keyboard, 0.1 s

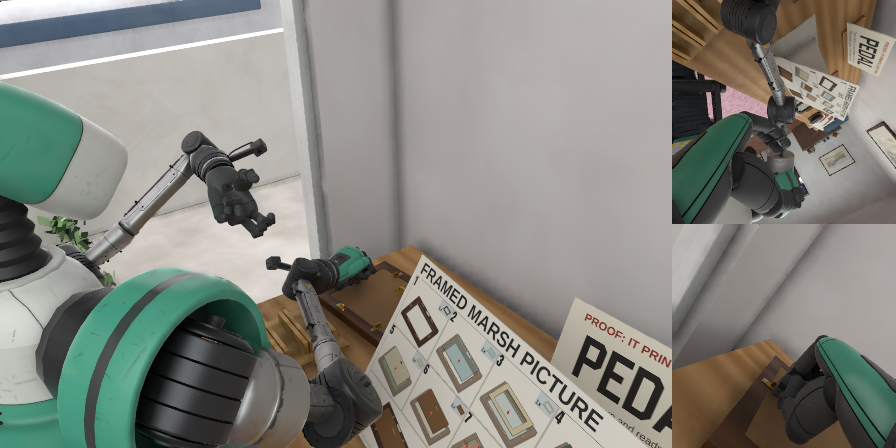R -8 680 1030, 31 86 40, 53 -51 67, 0, tips 21 44 80, 18 45 123, 6 43 74, -10 40 66, -22 39 60. L -152 370 810, 49 -38 -79, -18 -93 33, 51, tips 15 -14 124, 24 -79 125, 6 -80 125, -10 -41 66, -22 -39 60. Base. Camera 714, -4 46 89, 100 8 0

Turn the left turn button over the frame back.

R> d1 r3
